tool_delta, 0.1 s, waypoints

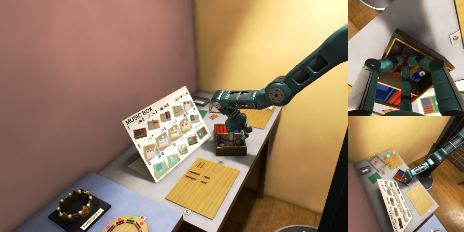R 221 692 938, 0 100 1, -100 -1 10, 11, tips 0 -15 151, 11 7 151, -12 7 151. Base. Camera 734, -5 48 87, 99 10 0

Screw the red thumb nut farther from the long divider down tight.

R501499502501499580489t500505498i495497498m505496497 B501500500
